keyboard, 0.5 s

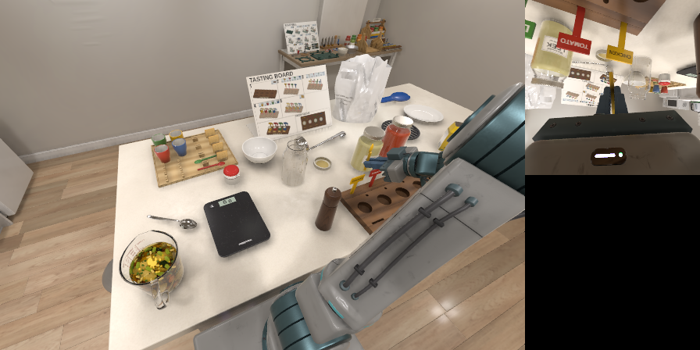R 340 465 538, -46 55 69, -73 20 -65, 7. Base. Head -24 44. Camera 643, 0 69 72, 100 0 0

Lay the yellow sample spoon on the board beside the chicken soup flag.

> d40 f82 s7 k6 e16 j8 x7
